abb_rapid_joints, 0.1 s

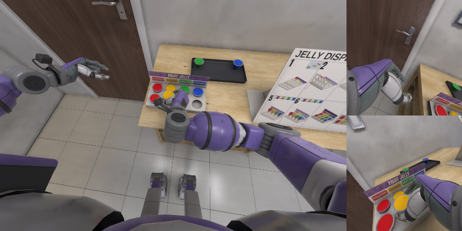R joints 61 23 -84 121 -21 -95 145, 440 39 77, 54 54 -64, 70 -71 0, 30, tips 15 15 125, 14 76 125, 7 45 63, -10 43 56. L joints 24 84 -23 110 80 -13 64, 496 308 142, 27 -74 -61, -91 -40 8, 22, tips 15 -21 124, 15 -73 125, 7 -43 74, -10 -41 66. Torso joints 443. Base. Head 3 65. Camera 143 4 504, 43 3 -90, 6 -100 0
T_ROB_R: MoveAbsJ [60.6,22.6,-84.1,120.5,-20.7,-95.4,145.3], vmax, fine, tool0;
T_ROB_R: g_MoveTo 30.3;
T_ROB_R: Set_thumb [14.6,15.1,124.5];
T_ROB_R: Set_index [14.5,75.6,125.3];
T_ROB_R: Set_middle [6.6,45.2,62.7];
T_ROB_R: Set_ring [-9.9,43.1,55.8];
T_ROB_L: MoveAbsJ [24.2,84.2,-23.3,110.1,80.1,-12.8,64.0], vmax, fine, tool0;
T_ROB_L: g_MoveTo 22.4;
T_ROB_L: Set_thumb [15.5,-20.9,124.3];
T_ROB_L: Set_index [14.7,-73.4,125.1];
T_ROB_L: Set_middle [6.5,-43.3,73.8];
T_ROB_L: Set_ring [-10.0,-40.6,65.5];
Set_torso [442.5];
Set_base [0.0,0.0,0.0];
Set_head [3.5,64.6];

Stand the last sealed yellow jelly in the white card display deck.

T_ROB_R: MoveAbsJ [60.1,22.8,-84.3,119.5,-21.2,-94.2,145.9], vmax, fine, tool0;
T_ROB_R: g_MoveTo 15.2;
T_ROB_R: Set_thumb [15.6,28.1,123.1];
T_ROB_R: Set_index [15.9,63.8,123.5];
T_ROB_R: Set_middle [6.6,44.4,63.3];
T_ROB_R: Set_ring [-9.9,43.1,55.7];
T_ROB_L: MoveAbsJ [24.2,84.2,-23.2,110.1,80.0,-12.8,64.1], vmax, fine, tool0;
T_ROB_L: g_MoveTo 22.5;
T_ROB_L: Set_thumb [15.3,-21.3,124.3];
T_ROB_L: Set_index [14.6,-73.5,125.1];
T_ROB_L: Set_middle [6.5,-44.0,73.8];
T_ROB_L: Set_ring [-10.0,-40.6,65.6];
